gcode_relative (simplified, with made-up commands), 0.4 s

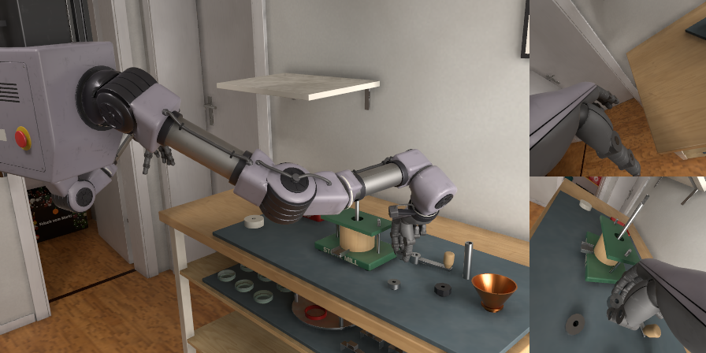R 466 -611 76, 0 2 -100, 75 66 1, 22, tips 15 29 124, 22 66 125, 5 65 124, -12 43 56, -28 40 50. L 555 281 150, 0 0 -100, -100 0 0, 96, tips 15 12 123, 26 -105 124, 5 -106 125, -16 -106 122, -40 -102 103. Base. Camera -636 -1011 641, 77 55 -30, 57 -82 -5

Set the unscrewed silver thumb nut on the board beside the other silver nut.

T1 G91 G1 X-0.3 Y-0.4 Z-37.7 A0.0 B0.0 C0.0 S6.6
